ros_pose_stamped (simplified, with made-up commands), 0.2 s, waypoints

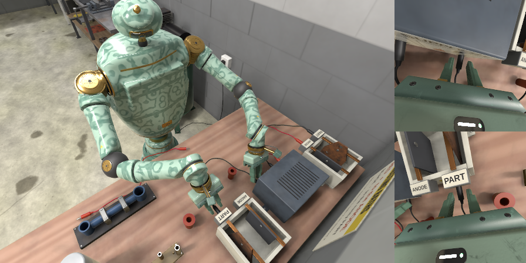R 623 -94 99, 44 14 -89, 0 -99 -16, 30. L 624 141 55, 43 -23 -87, -1 -97 26, 30. Base. Camera 800 -320 842, -51 41 -76, 62 79 0
right_pose: {position: {x: 0.6228, y: -0.0939, z: 0.0994}, orientation: {x: -0.972, y: 0.018, z: -0.223, w: 0.077}}
right_gripper: {position: 0.0295}
left_pose: {position: {x: 0.6241, y: 0.1406, z: 0.0546}, orientation: {x: 0.967, y: 0.026, z: 0.221, w: 0.126}}
left_gripper: {position: 0.0300}
base: {forward: 0.0000, left: 0.0000, turn_left: 0.000}

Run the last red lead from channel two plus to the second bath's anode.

right_pose: {position: {x: 0.6023, y: -0.1085, z: 0.1205}, orientation: {x: -0.971, y: 0.042, z: -0.222, w: 0.072}}
left_pose: {position: {x: 0.6120, y: 0.1471, z: 0.0767}, orientation: {x: 0.967, y: 0.030, z: 0.222, w: 0.125}}
